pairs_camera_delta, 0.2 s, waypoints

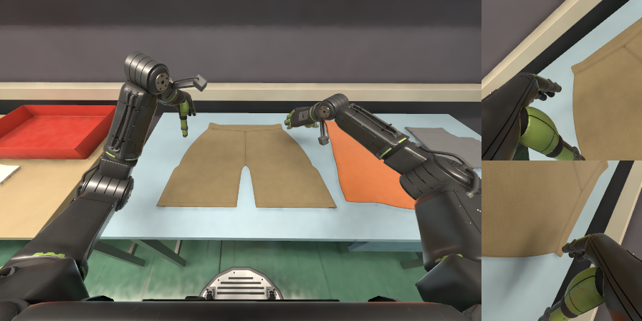R 274 -153 717, 42 2 91, -90 -8 42, 96, tips 15 -12 123, 21 106 124, 4 106 125, -13 107 122, -28 104 102. L -178 -131 550, 0 66 75, 0 75 -66, 96, tips 15 12 123, 21 -106 124, 4 -106 125, -13 -107 122, -28 -104 102. Base. Head 0 49. Camera 1377, 0 -66 -75

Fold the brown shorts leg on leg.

R: position x=-3 y=+10 z=-11 rotation rx=-10.1 ry=-3.2 rz=+15.4 thumb thumb_x=+0 thumb_y=+0 thumb_z=+0 index index_x=+0 index_y=+0 index_z=+0 middle middle_x=+0 middle_y=+0 middle_z=+0 ring ring_x=+0 ring_y=+0 ring_z=+0 | L: position x=+0 y=+0 z=+0 rotation rx=+0.0 ry=-0.1 rz=+0.0 | base forward=+0 left=+0 turn_left=+0.0 | head pan=+0.1 tilt=+0.0
